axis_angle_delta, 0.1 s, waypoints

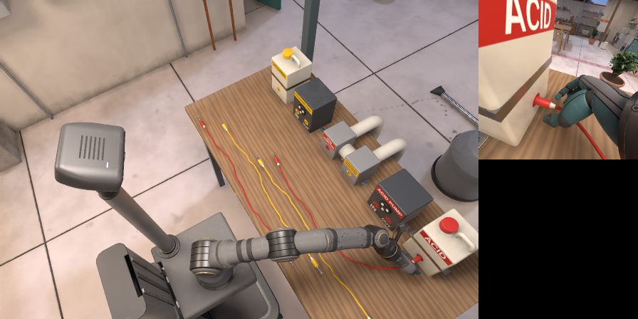R 654 -316 913, 56 -4 -83, -8 -100 -1, 23, tips 13 15 104, 13 63 105, 6 37 63. Base. Camera 120 -319 2106, 16 48 -86, 88 -47 -10

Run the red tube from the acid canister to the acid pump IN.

position: -1.8 0.8 2.3; rotation: -0.24 -0.76 -0.60 0.8; gripper: 2.2; thumb: 0.0 0.0 0.0; index: 0.0 0.0 0.0; middle: 0.0 0.0 0.0
base: 0.0 0.0 0.0
